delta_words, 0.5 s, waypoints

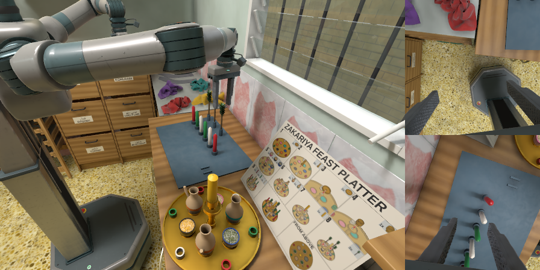R 85 386 793, -1 100 -1, -86 -1 -51, 58. L -400 308 1082, 0 100 0, 51 0 -86, 128. Base. Camera 633, 0 57 82, 100 0 0

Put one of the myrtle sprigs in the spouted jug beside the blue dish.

R right 14 down 19 away 102 tipaway 1 cw 9 L away 1 tipaway 0 B500500500
